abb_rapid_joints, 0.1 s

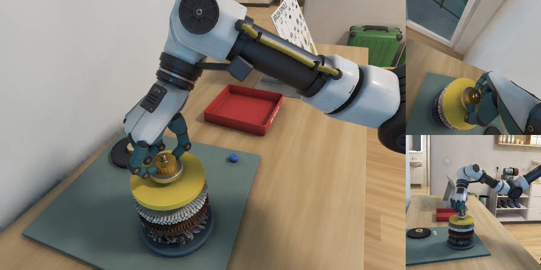R joints 40 27 77 51 -91 -44, 573 -356 949, 0 -1 -100, 72 69 -1, 20, tips 17 22 107, 18 70 108, 6 45 63, -10 42 56, -22 42 51. Torso joints 379. Base. Camera 484 -57 1250, 6 -78 -62, -100 -2 -6
MoveAbsJ [39.6,27.3,77.3,50.8,-91.3,-43.7], vmax, fine, tool0;
g_MoveTo 19.6;
Set_thumb [16.8,22.5,106.7];
Set_index [17.7,69.5,107.8];
Set_middle [6.4,44.7,62.6];
Set_ring [-10.0,42.2,56.3];
Set_little [-21.8,41.6,51.0];
Set_torso [378.7];
Set_base [0.0,0.0,0.0];

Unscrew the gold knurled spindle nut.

MoveAbsJ [49.4,25.8,61.6,54.5,-100.4,-68.0], vmax, fine, tool0;
g_MoveTo 4.6;
Set_thumb [18.4,36.5,101.6];
Set_index [20.0,54.6,101.3];
Set_middle [6.4,44.7,62.5];
Set_ring [-10.4,41.8,56.8];
Set_little [-21.5,41.5,50.7];
Set_base [0.1,0.0,0.0];
